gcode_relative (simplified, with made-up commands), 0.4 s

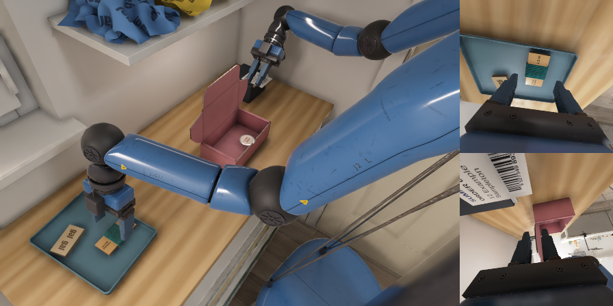R 607 -103 130, -16 73 -66, -98 -21 0, 24. L 489 489 64, -5 20 -98, -96 -27 0, 74. Base. Camera 93 560 674, 45 -51 -73, -70 -71 6

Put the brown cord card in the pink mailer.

T2 G91 G1 X2.7 Y1.1 Z-23.7 A-0.1 B0.1 C0.6 S73.6
